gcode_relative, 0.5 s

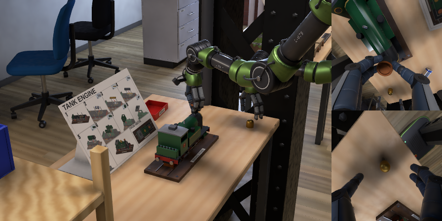R 467 -294 919, -11 8 -99, -78 61 13, 104, tips 0 -61 145, 12 59 147, -12 59 147. L 613 -50 1013, -11 8 -99, 79 -60 -14, 17, tips 0 17 144, 12 -17 146, -12 -17 146. Base. Camera -81 1423 1756, 44 -79 -42, -88 -48 -2

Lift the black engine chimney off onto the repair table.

T1 G91 G1 X7.2 Y21.5 Z37.7 A-0.1 B-0.6 C2.0 S103.7
T2 G91 G1 X-8.8 Y13.4 Z18.1 A0.0 B0.0 C0.0 S1.9
